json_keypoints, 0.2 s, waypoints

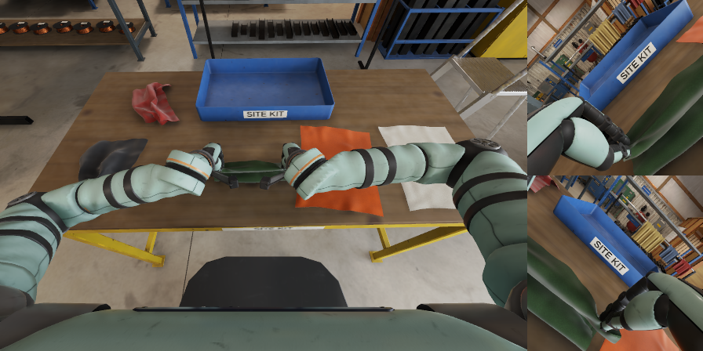R 405 -60 99, 16 5 -99, 99 0 16, 0, tips 12 35 106, 18 40 105, 4 42 107. L 411 121 92, 16 -4 -99, -99 -2 -16, 0, tips 12 -31 104, 18 -40 105, 4 -40 104. Base. Head 0 55. Camera 99 0 556, 52 0 -86, 0 -100 0
{"right": {"points": [386.4, -66.2, 216.9, 395.3, -59.8, 96.9, 415.1, -59.9, 100.1], "thumb": [12.0, 35.2, 105.6], "index": [18.3, 39.7, 104.7], "middle": [3.8, 42.2, 106.5]}, "left": {"points": [391.7, 125.3, 210.2, 400.8, 120.6, 90.2, 420.5, 120.9, 93.3], "thumb": [12.4, -31.2, 103.9], "index": [17.8, -40.4, 104.8], "middle": [3.8, -40.2, 103.8]}, "base": [0.0, 0.0, 0.000], "head": [0.000, 0.959]}

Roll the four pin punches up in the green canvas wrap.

{"right": {"points": [362.1, -65.7, 200.0, 372.9, -59.3, 80.2, 392.8, -59.3, 83.7], "thumb": [17.3, 70.7, 87.1], "index": [14.4, 19.8, 93.0], "middle": [4.2, 29.5, 98.8]}, "left": {"points": [367.4, 126.1, 194.2, 379.4, 122.0, 74.5, 399.0, 122.3, 78.1], "thumb": [16.4, -60.1, 88.8], "index": [15.8, -22.5, 94.7], "middle": [4.2, -32.2, 99.0]}, "base": [0.0, 0.2, 0.000]}
